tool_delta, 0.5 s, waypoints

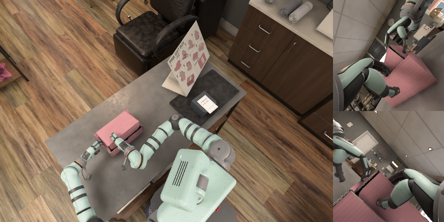R -233 1130 404, -48 73 49, -51 -68 53, 42, tips 13 11 104, 18 65 106, 4 66 105. L -324 1179 378, 37 71 60, -37 71 -60, 40, tips 13 -13 104, 18 -65 105, 3 -67 105. Base. Camera 1252, 4 89 46, 100 -4 0

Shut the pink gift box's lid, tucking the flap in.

R501492498520500500502t500499500i500501500m500501500 L500504505498501500484t500500500i500505500m501513498 B500500500
